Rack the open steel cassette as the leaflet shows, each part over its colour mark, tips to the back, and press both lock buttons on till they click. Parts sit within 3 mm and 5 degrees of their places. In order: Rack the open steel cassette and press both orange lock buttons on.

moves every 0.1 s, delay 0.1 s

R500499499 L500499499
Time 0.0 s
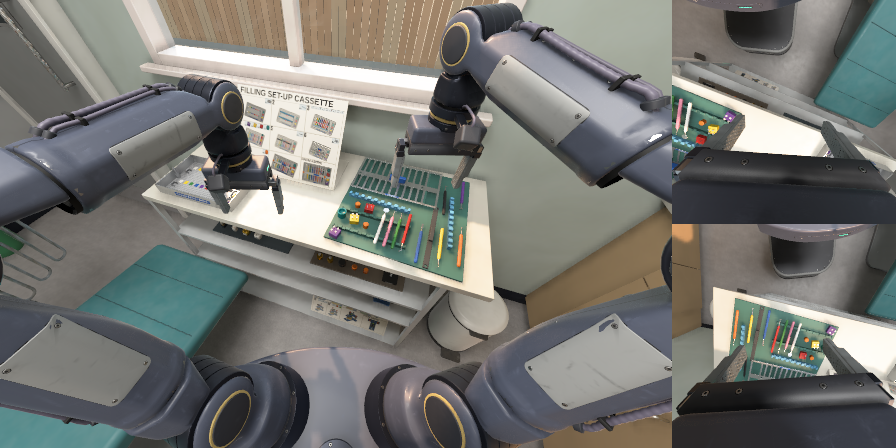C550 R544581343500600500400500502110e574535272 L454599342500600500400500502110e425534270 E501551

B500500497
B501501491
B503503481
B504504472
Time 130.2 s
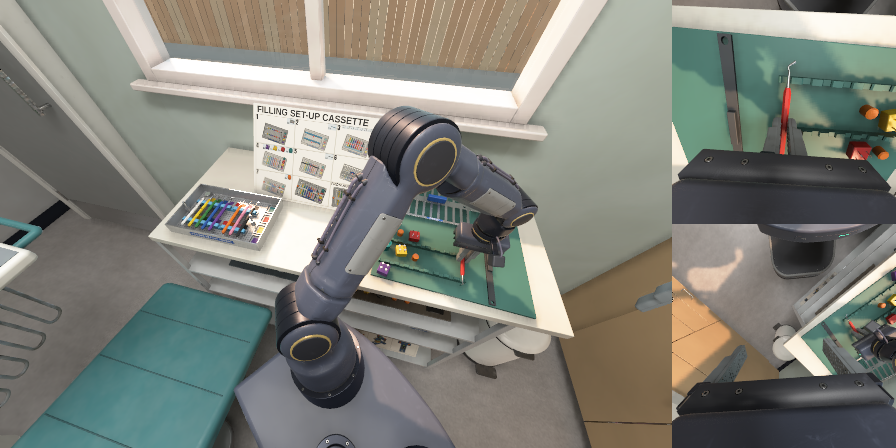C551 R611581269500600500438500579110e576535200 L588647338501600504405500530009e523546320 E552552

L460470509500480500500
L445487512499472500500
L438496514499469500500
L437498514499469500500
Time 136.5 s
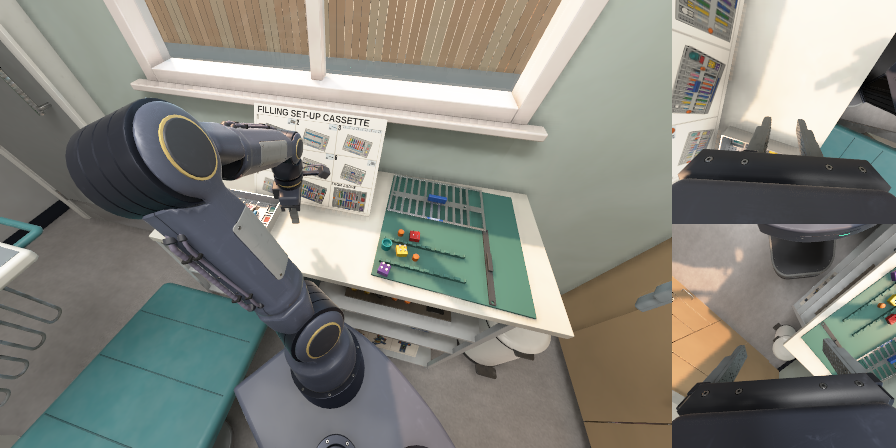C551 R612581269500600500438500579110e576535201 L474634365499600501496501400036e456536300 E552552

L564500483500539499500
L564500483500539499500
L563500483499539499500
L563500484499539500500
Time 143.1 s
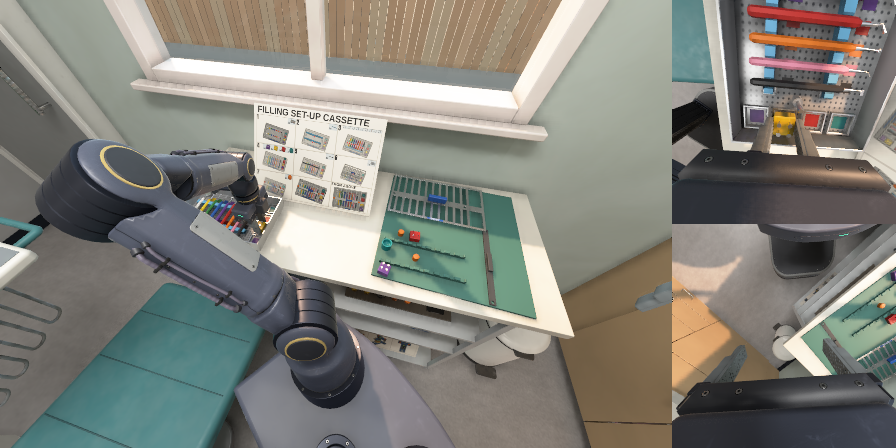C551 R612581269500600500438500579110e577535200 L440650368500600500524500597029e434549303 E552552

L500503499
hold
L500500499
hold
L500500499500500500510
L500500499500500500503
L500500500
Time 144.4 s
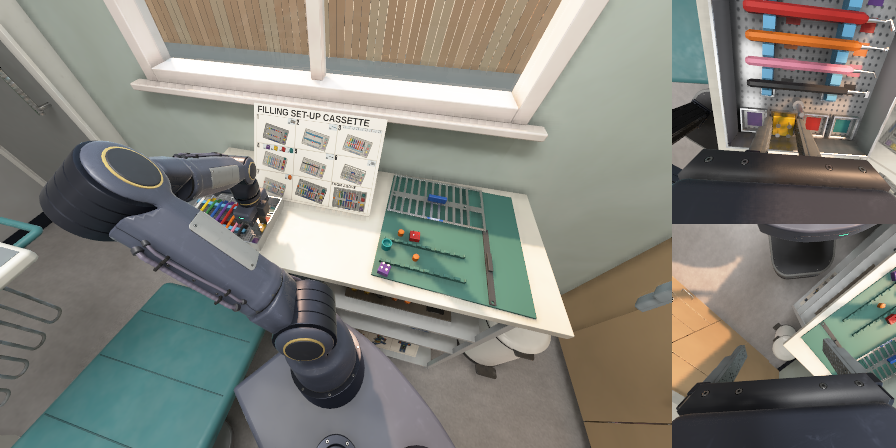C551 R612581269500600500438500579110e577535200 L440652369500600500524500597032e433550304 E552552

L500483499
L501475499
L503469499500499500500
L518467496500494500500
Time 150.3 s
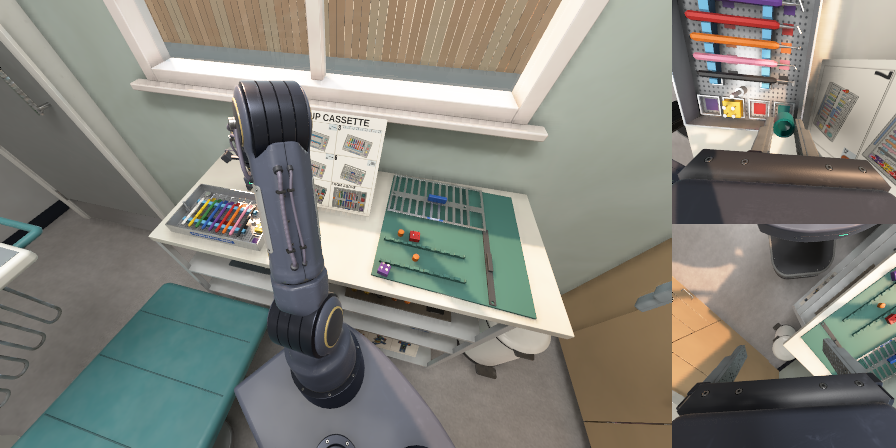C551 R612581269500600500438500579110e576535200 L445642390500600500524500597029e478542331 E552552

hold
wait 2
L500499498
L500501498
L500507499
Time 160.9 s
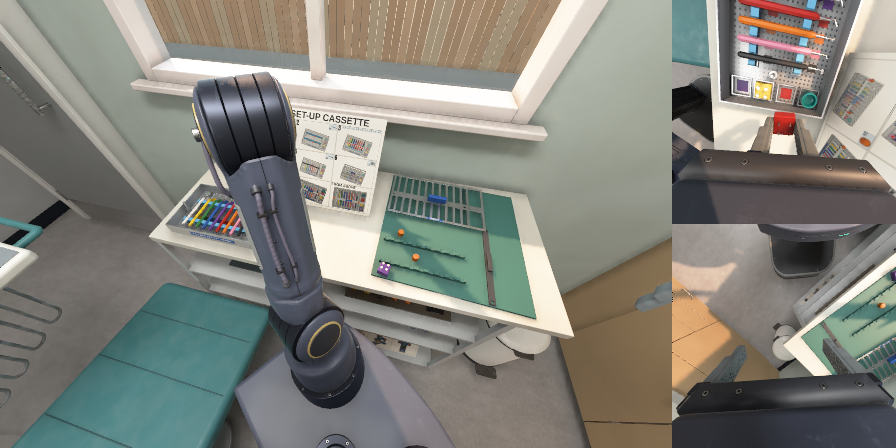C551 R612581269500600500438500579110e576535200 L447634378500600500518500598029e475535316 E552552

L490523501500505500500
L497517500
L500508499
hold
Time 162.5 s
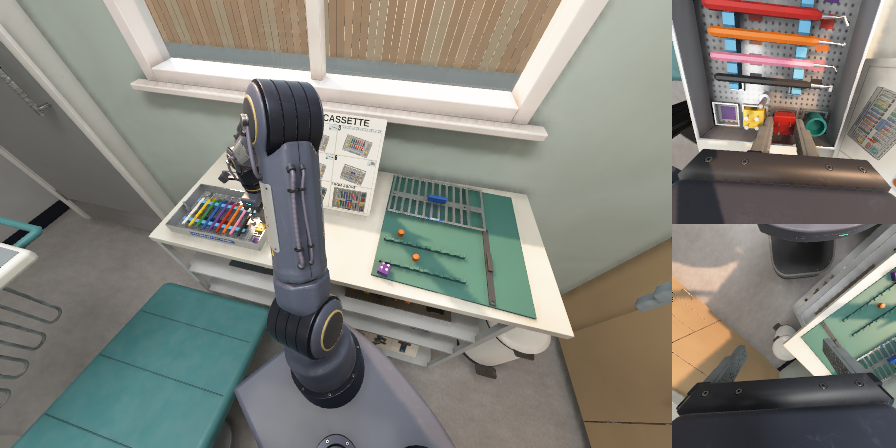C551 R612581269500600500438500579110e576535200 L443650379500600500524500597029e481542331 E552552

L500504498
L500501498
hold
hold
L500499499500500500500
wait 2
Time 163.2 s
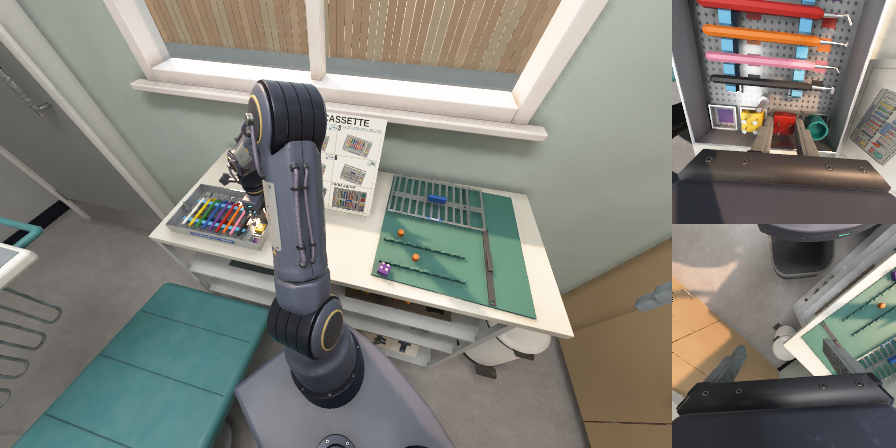C551 R612581269500600500438500579110e576535200 L443652379500600500524500597029e482543333 E552552

hold
L500499499500500500510
L500499499500500500503
hold
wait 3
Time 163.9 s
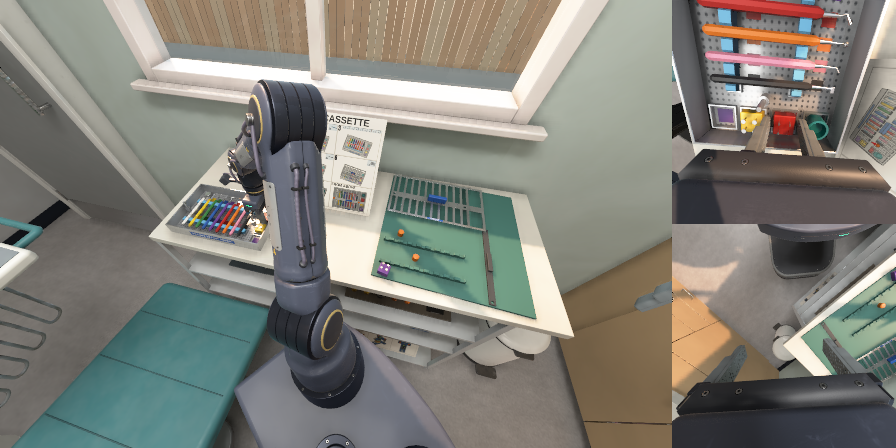C551 R612581269500600500438500579110e576535200 L443652379500600500524500597038e482543333 E552552

hold
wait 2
L500492499
L500484498
L500475498
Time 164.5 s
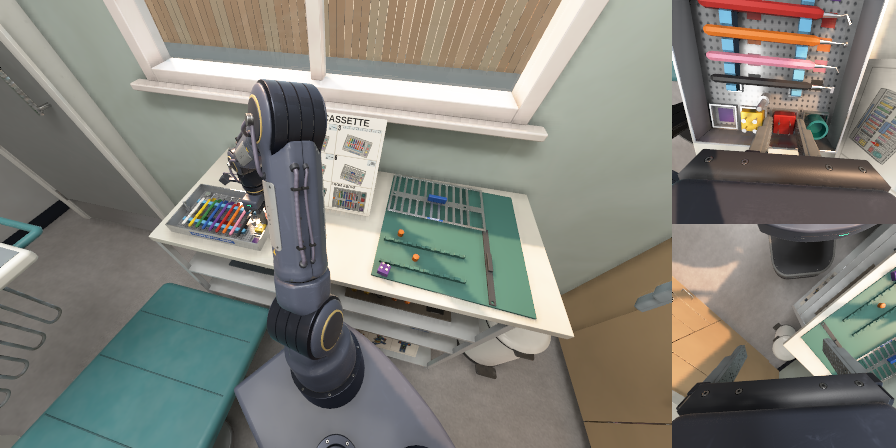C551 R612581269500600500438500579110e576535200 L443651379500600500524500597032e482543332 E552552

L503468498500499500500
L516467491500493499500e477482458
L531472482499487499510e455483443
L541482476499483500500e447492444
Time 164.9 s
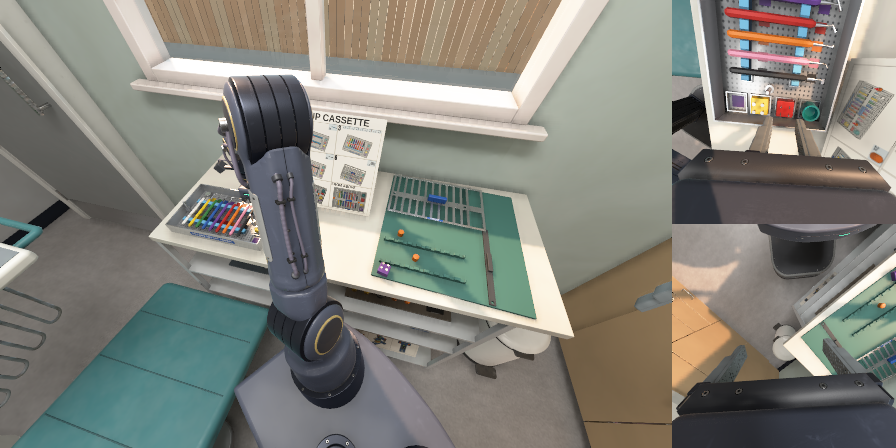C551 R612581269500600500438500579110e576535200 L446639377500600500520500598032e476537319 E552552

L547492473500479501500e458500457
L555499471500477500500
L555500470500476500500
L557500469500475500500
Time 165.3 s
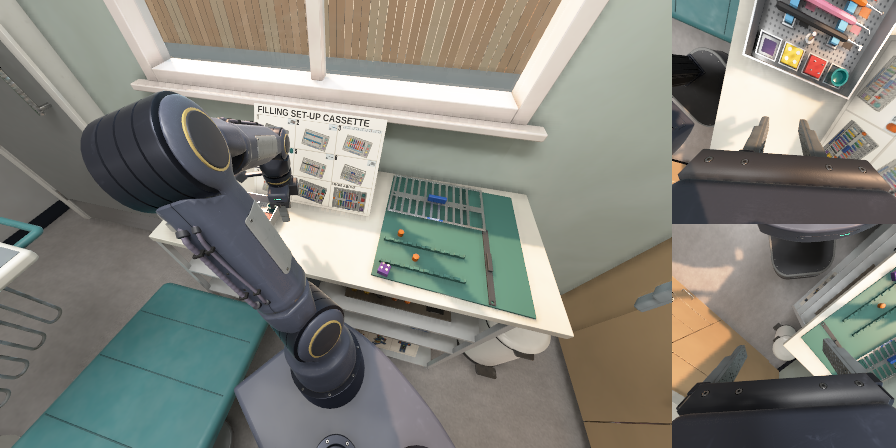C551 R612581269500600500438500579110e576535201 L466634367500600500491499600042e458535300 E552552

L556500469499475500500
L555500470499476499500
L557501469499475499500
L556501469500476499500
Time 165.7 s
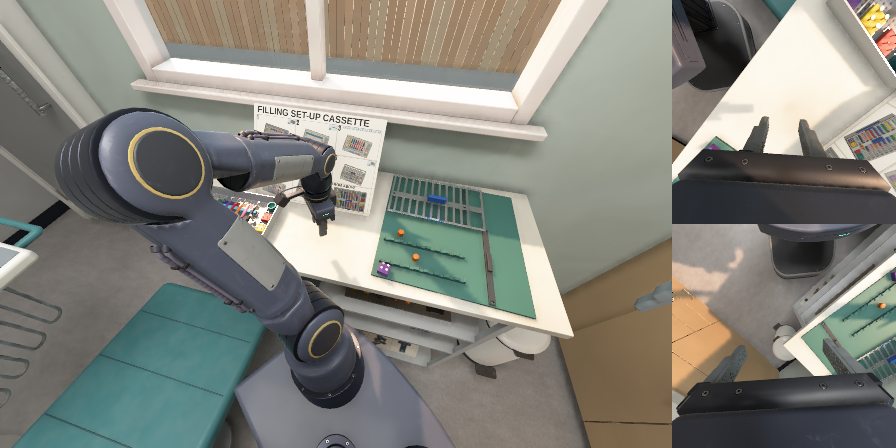C551 R612581269500600500438500579110e576535201 L491634354499600501456499590042e454536297 E552552

L557501468500476499500
L556503469499476499500
L556506470499476499500
L546510475499480499500
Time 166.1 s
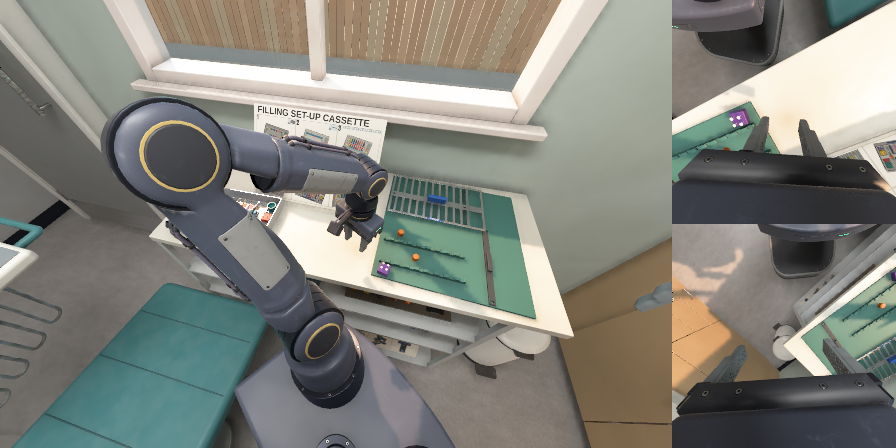C551 R612581269500600500438500579110e576535201 L516635340499600501427498568042e460535304 E552552

L537514480499484499500
L525516486499489499500
L512514492499494499500
L504508497
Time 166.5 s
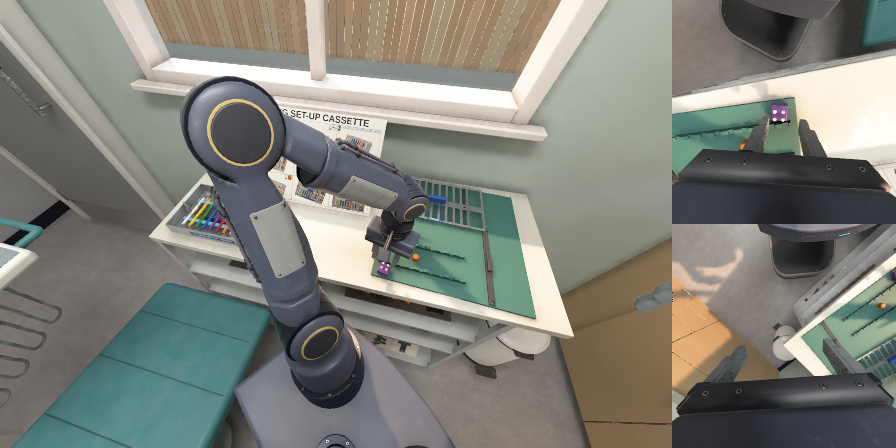C551 R612581269500600500438500579110e576535200 L532640332499600501413499549042e472535313 E552552

L501503499
hold
hold
hold
hold
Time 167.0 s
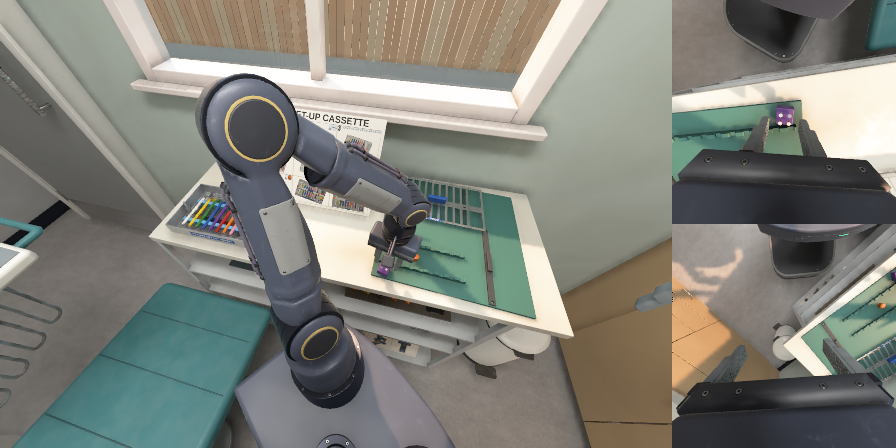C551 R612581269500600500438500579110e576535200 L533643331500600500412500547042e475535314 E552552

hold
L499500500
hold
L499500500
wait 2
L499509499
L499519499500499500500
L499520500
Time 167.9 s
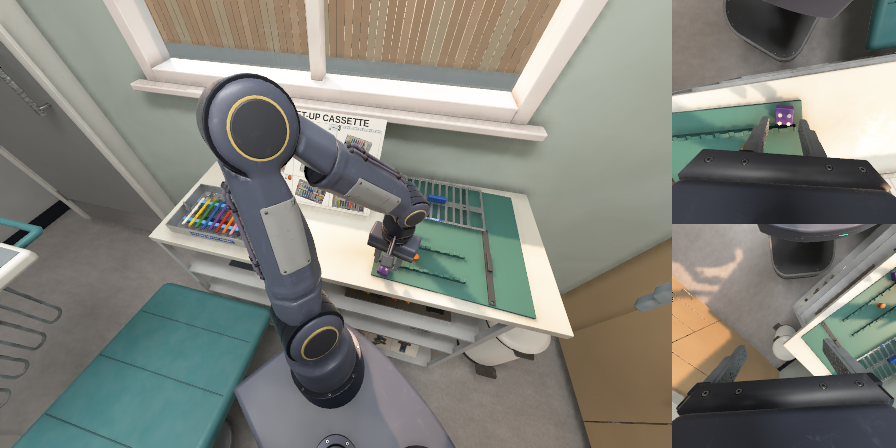C551 R612581269500600500438500579110e576535201 L533644331500600500412500547042e476535315 E552552

L499514500500500500478
L499507499
L500502499
hold
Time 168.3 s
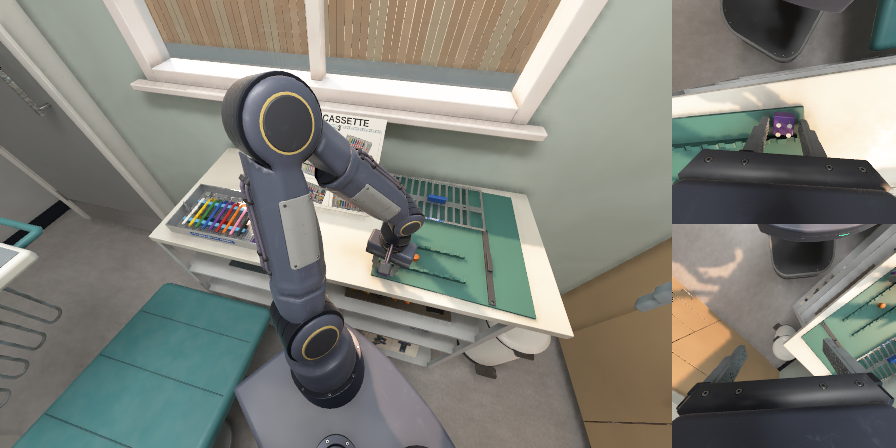C551 R612581269500600500438500579110e576535200 L533651331499600500411500546042e481536318 E552552

hold
hold
hold
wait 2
L499491499
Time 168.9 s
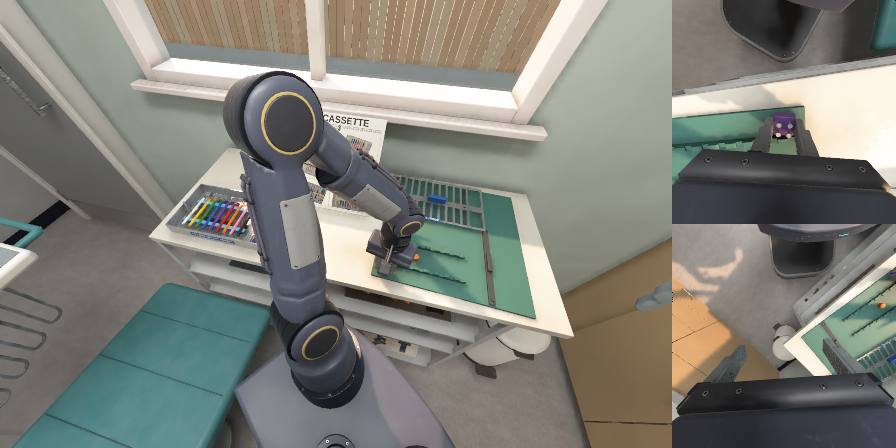C551 R612581269500600500438500579110e576535200 L533651331499600500411500546029e481536318 E552552

L498480500
L492466501500503500500
L483458504500507500500
L464467509500514500500
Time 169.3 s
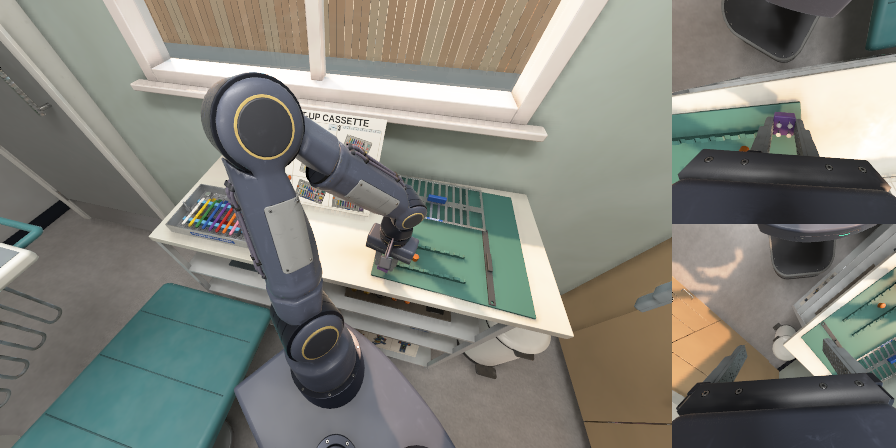C551 R612581269500600500438500579110e576535200 L531643332500600500412500548029e474535314 E552552

L448483514500520500500
L440494516500523500500
L439498516500524501500
L437499516500525501500e472509471
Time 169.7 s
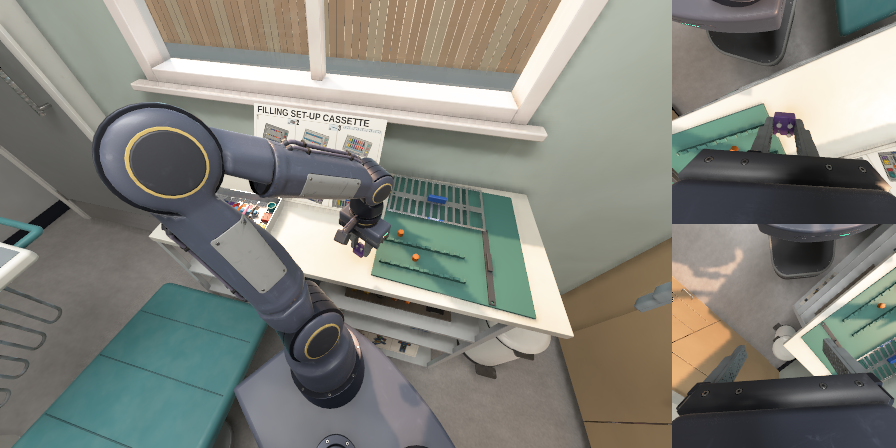C551 R612581269500600500438500579110e576535201 L512633337501600500428501570029e455536299 E552552

L437500516501525501500
L439500516501524501500
L438499516500524501500
L438499516500525501500
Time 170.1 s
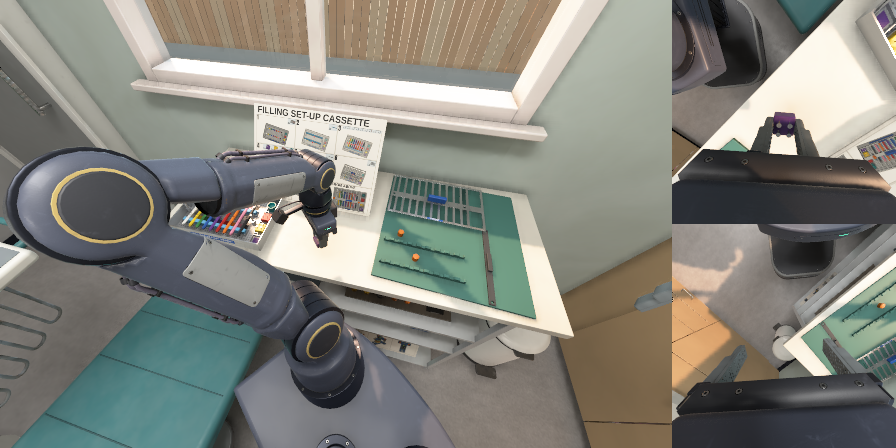C551 R612581269500600500438500579110e576535201 L486633345501600500459500591029e445540287 E552552

L439500516501525501500
L438499516501524501500e484511495
L437500516501524501500e482513499
L443503515501523501500e483513504
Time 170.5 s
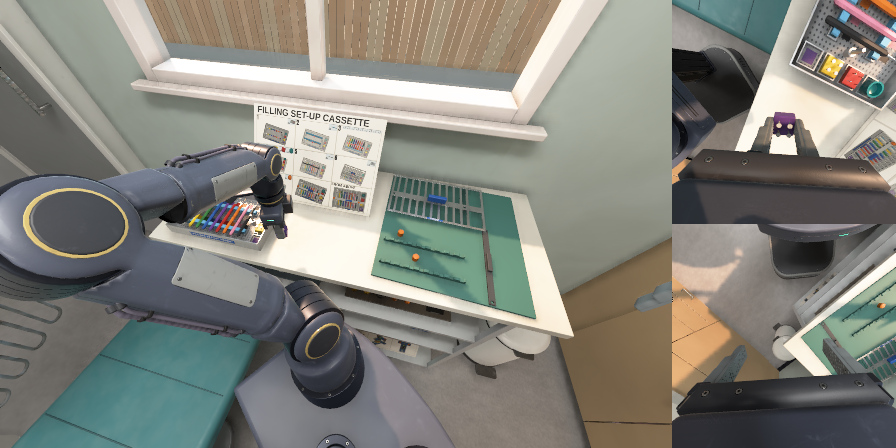C551 R612581269500600500438500579110e576535201 L459633352501600500495500600029e438544283 E552552

L451508513500519502500e484512507
L467516509500513502500
L484523504501507501500
L495519502501502501500
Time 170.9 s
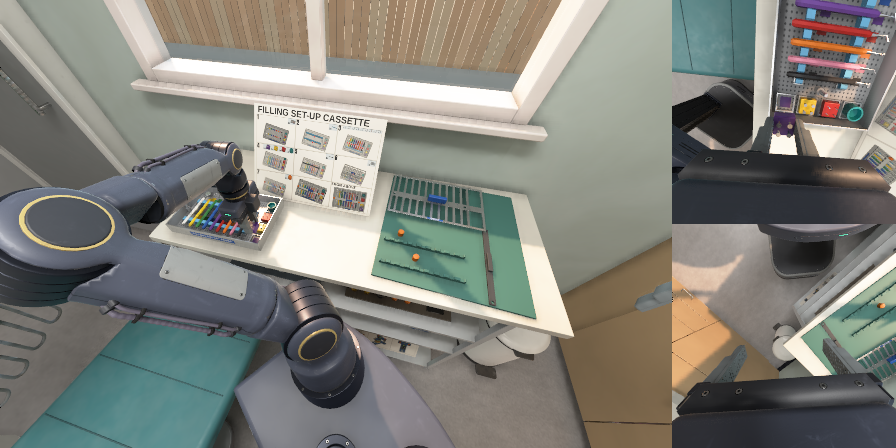C551 R612581269500600500438500579110e577535200 L439637357501600499522500597029e431550285 E552552

L499512500
L500505499
hold
hold
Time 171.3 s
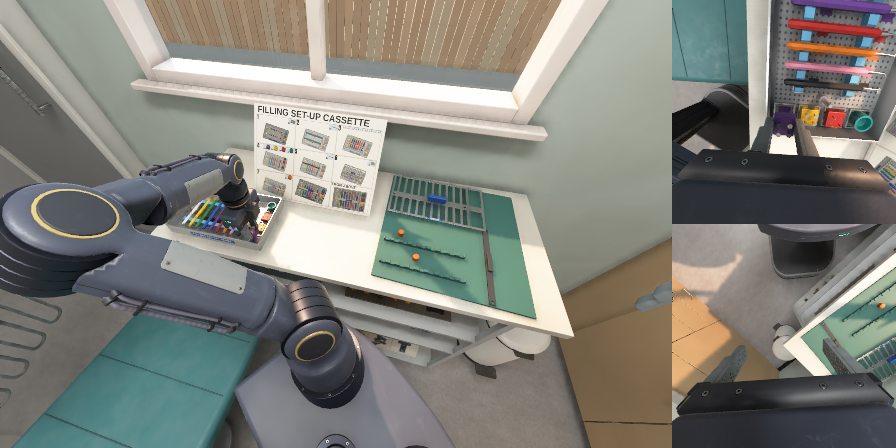C551 R612581269500600500438500579110e577535200 L437643358500600500524500597029e429551288 E552552

hold
L500507500
L500515500
L500517500
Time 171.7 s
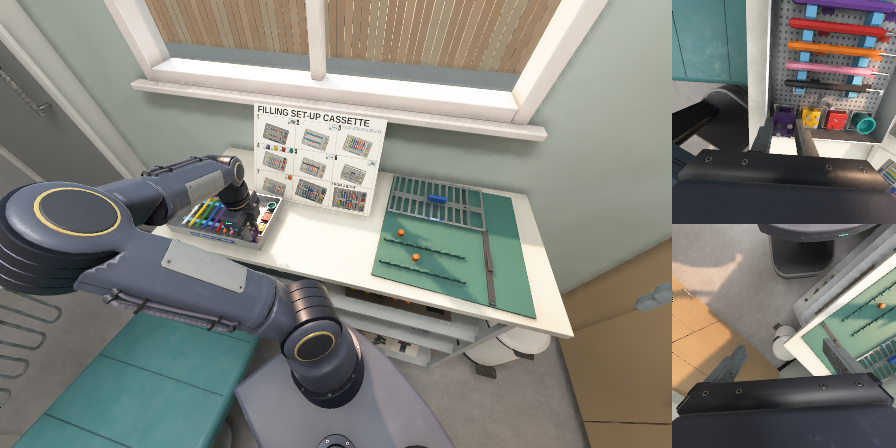C551 R612581269500600500438500579110e577535201 L437646358500600500524500597029e429551288 E552552

L500514499
L500510499
L500507500
L500504499
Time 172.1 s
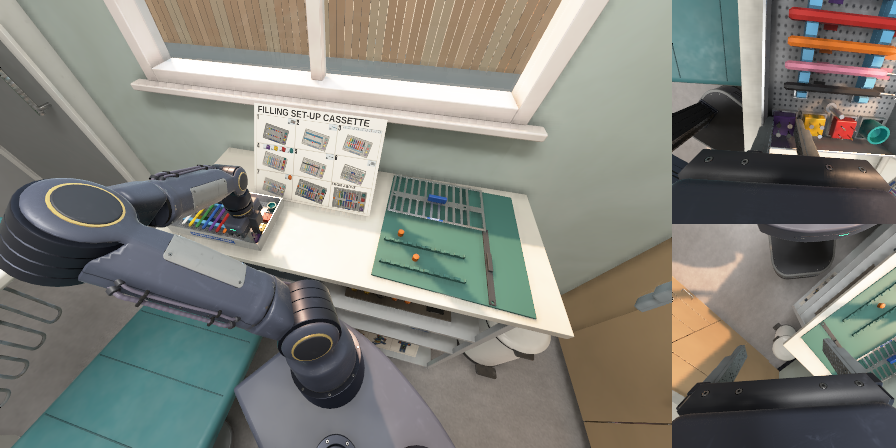C551 R612581269500600500438500579110e577535200 L437652358500600500524500597029e428553291 E552552

hold
hold
L500500499500500500510
L500500500500500500503
hold
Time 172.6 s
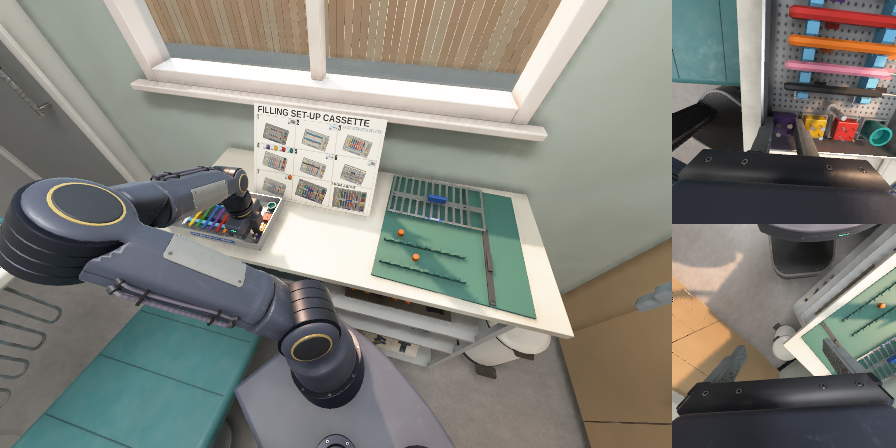C551 R612581269500600500438500579110e577535201 L437652358500600500524500597029e428553292 E552552

hold
hold
hold
hold
L500491500
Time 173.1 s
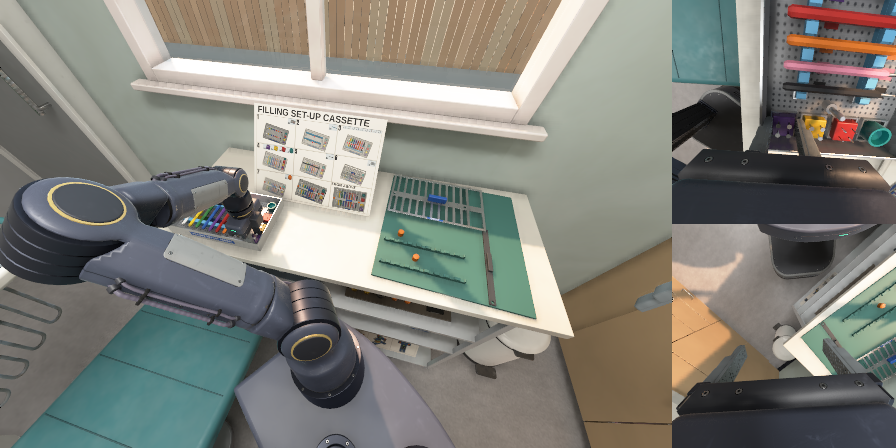C551 R612581269500600500438500579110e577535200 L437652358500600500524500597032e428553292 E552552

L500483500
L501474499
L504468498500499500500
L521467496500495500500
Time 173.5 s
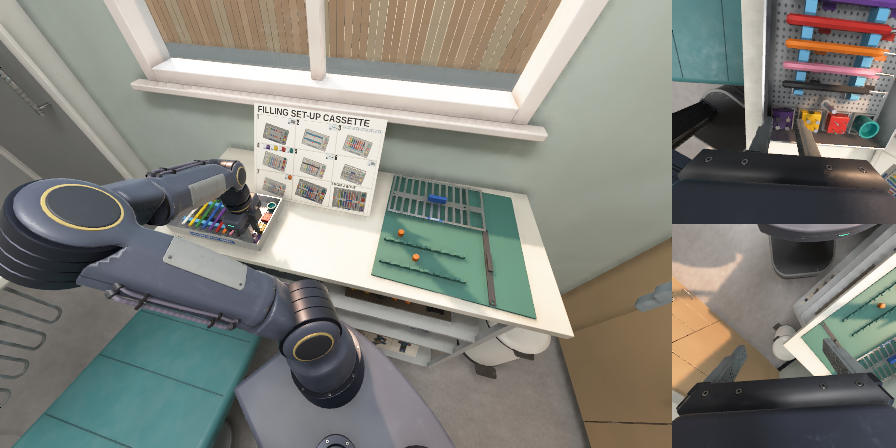C551 R612581269500600500438500579110e577535200 L437646358500600500524500597032e429551289 E552552

L540471494500490500492
L555482491500486500500
L561494490499484499500
L564500490499484499500
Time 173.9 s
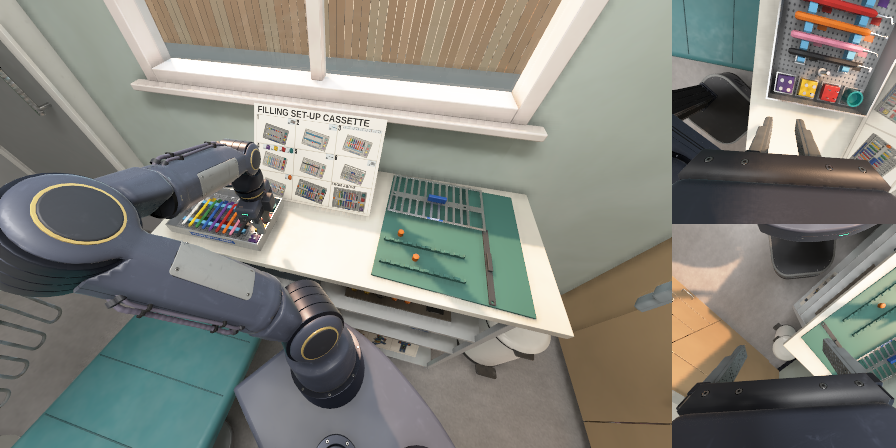C551 R612581269500600500438500579110e577535201 L452634356499600501511499599030e437545285 E552552

L564501490500484499500
L565500489500483499500
L563500489500484499500
L564500490500484500500
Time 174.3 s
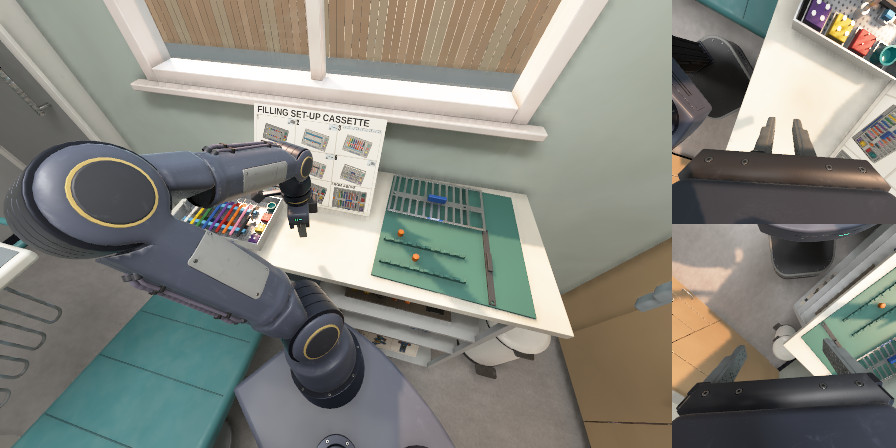C551 R612581269500600500438500579110e576535201 L480634352500600500486499599024e445540291 E552552

L563500490500484499500
L564500490500483499500
L563500490500483499500
L565500490500484499500
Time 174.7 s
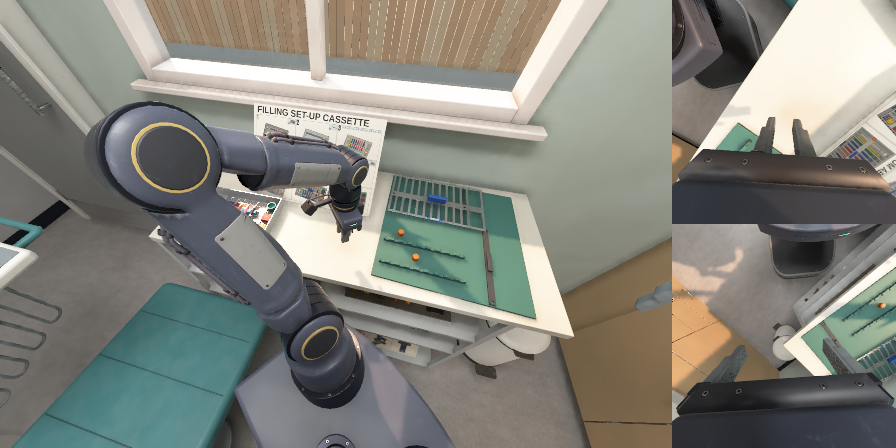C551 R612581269500600500438500579110e576535200 L507634348499600500463499593024e457536303 E552552

L564500490500484499500
L562499490500484499500
L564499490500483499500
L565500490500483499500e553502511
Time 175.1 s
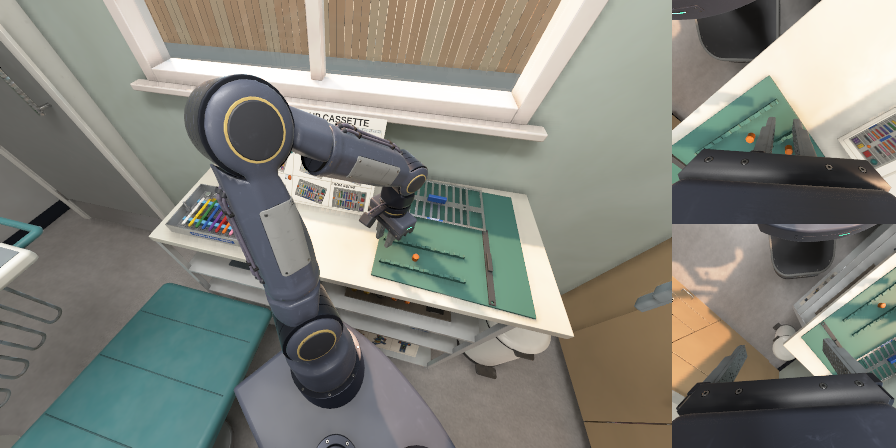C551 R612581269500600500438500579110e576535200 L535634344499600500441499581024e476534314 E552552

L564500490500484499500
L563499491501484499500
L562500491501484499500
L562500491500484499500
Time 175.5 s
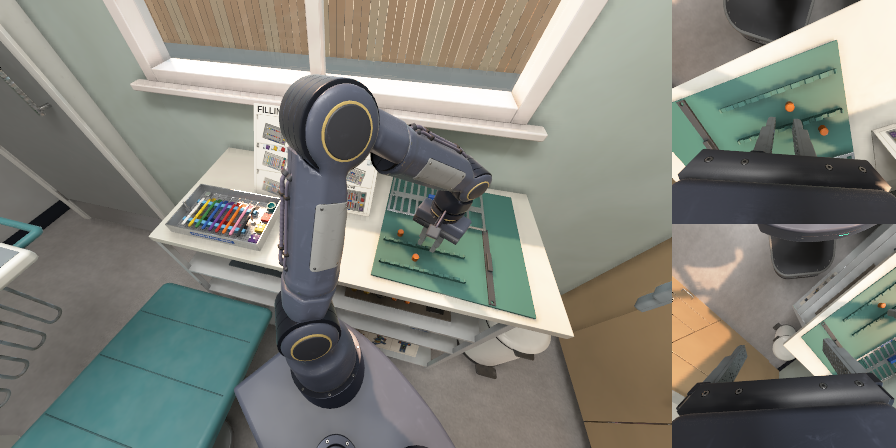C551 R612581269500600500438500579110e576535200 L563634339499600500423499564024e499537317 E552552

L562501491500484499500
L562503491501484499500
L559506491501485499500
L548511493500488499500
